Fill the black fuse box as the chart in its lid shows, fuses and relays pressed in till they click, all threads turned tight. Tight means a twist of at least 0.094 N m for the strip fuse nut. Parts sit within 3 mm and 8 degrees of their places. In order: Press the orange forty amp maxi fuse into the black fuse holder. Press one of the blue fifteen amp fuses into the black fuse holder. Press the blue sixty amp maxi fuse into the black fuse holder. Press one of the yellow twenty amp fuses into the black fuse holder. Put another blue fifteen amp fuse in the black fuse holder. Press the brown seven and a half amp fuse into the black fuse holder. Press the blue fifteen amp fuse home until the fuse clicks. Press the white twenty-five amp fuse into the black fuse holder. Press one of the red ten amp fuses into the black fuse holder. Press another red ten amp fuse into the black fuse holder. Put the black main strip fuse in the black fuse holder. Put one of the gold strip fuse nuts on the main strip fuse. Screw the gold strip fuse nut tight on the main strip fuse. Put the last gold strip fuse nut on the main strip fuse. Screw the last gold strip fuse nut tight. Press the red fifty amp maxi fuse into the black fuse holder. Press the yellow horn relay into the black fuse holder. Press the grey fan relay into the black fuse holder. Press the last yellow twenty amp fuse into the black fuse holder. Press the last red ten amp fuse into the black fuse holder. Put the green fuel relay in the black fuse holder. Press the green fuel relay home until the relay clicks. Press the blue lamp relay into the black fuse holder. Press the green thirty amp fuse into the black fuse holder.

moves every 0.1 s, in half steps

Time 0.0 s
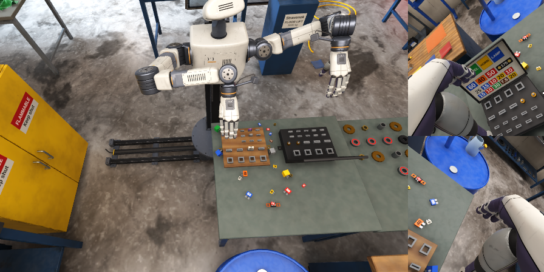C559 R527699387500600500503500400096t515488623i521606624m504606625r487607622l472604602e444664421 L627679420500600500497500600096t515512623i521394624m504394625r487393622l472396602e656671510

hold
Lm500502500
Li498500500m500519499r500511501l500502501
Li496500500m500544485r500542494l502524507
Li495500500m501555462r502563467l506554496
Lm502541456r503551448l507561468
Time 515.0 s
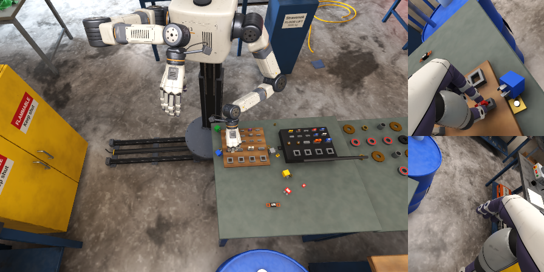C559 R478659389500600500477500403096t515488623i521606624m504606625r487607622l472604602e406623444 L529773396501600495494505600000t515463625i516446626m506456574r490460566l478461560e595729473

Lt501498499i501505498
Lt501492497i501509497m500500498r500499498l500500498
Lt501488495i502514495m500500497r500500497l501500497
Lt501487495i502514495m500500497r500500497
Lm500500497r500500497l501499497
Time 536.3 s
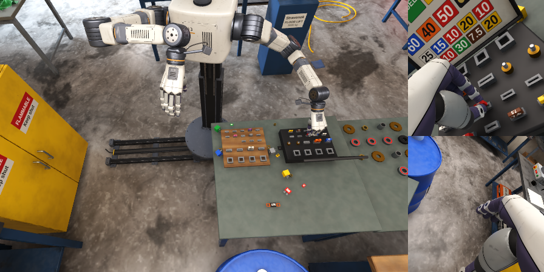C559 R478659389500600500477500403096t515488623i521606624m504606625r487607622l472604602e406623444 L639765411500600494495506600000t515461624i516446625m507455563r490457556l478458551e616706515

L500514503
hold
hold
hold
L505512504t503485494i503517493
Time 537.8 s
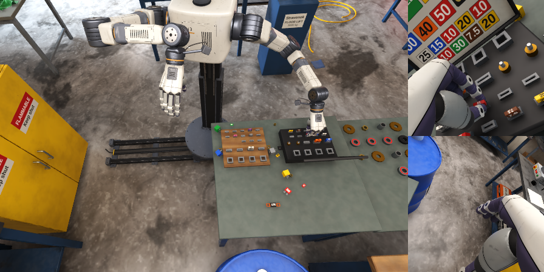C559 R477659389500600500477500403096t515488623i521606624m504606625r487607622l472604602e406623444 L638766411500600494495506600000t516461623i522447625m507455563r490457556l478458551e616707515

L496512502t504481493i499521490
L492512504
L495512503i502520491
hold
L509512502
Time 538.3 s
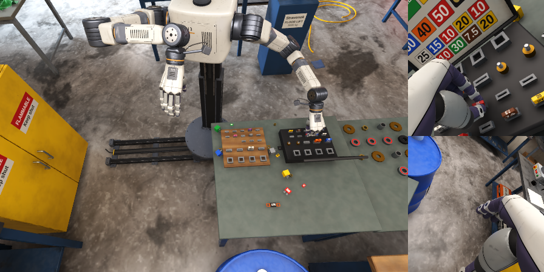C559 R477659389500600500477500403096t515488623i521606624m504606625r487607622l472604602e406623444 L637766411500600494495506600000t514461624i516446625m507455563r490457556l478458551e615707515

L516512503
L515512504
L510512503
hold
hold
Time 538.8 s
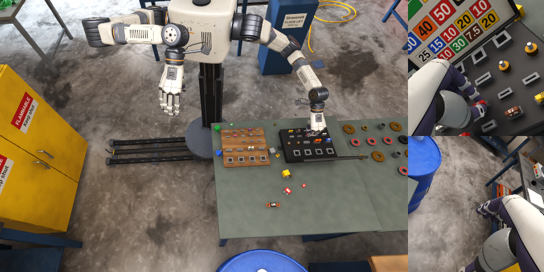C559 R477659389500600500477500403096t515488623i521606624m504606625r487607622l472604602e406623444 L638766411500600494495506600000t515461624i516447625m507455563r490457556l478458551e616707515

L513514503t506480492i504520491
L516514503t506479491
hold
Lt504479491i504521490
hold
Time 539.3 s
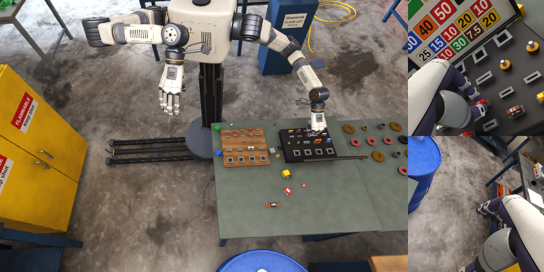C559 R477659389500600500477500403096t515488623i521606624m504606625r487607622l472604602e406623444 L639766411499600494495506600000t517460624i516446625m507455563r490457556l478458551e616706514

hold
L507510504t503482493i503519491
L504506501t502484494i502518492
L500504500501500498500t502485495i502517493
L496500499t501489496i498513495
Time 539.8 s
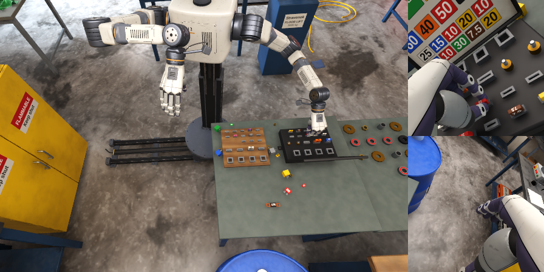C559 R478659389500600500477500403096t515488623i521606624m504606625r487607622l472604602e406623444 L640766411500600495495505600000t519461624i523446626m507455563r490457556l478458551e616706515

L494500501500500500500t498496499i495504498
Lt500501500i501499500
Lt501503500i501497500
L501502498t501505500i501496500
Lt500507500i499494499m500502503r500502504l500501504
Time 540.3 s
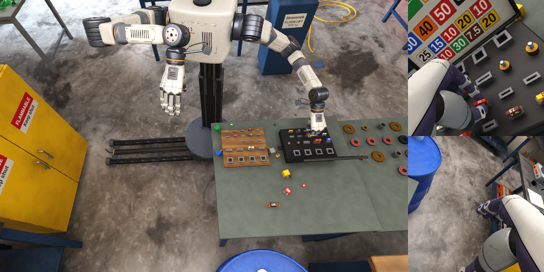C559 R478659389500600500477500403096t515488623i521606624m504606625r487607622l472604602e406623444 L639766411500600495495505600000t517464624i517443626m507455563r490457556l478458551e616707515

Lt499505500m500502507l500501503
Li498497500m500502508r500502507l501502506
L500496500t499501500m500500504r500501504l501501503
L500484500500496500500m500500502r500500504l500500503
L500472500500490500500m500500502r500500502l500500502
